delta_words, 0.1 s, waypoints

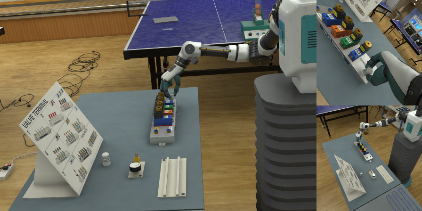R 0 726 1985, -1 100 -1, -94 -1 -33, 15, tips 8 33 123, 24 61 124, 7 65 125, -9 40 59, -21 40 53. Base. Camera 795, -3 36 93, 100 9 0

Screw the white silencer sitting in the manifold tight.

R left 2 up 1 away 2 cw 4 close 15t515530487i497488495m499482492r499501499l500501499 B500500500
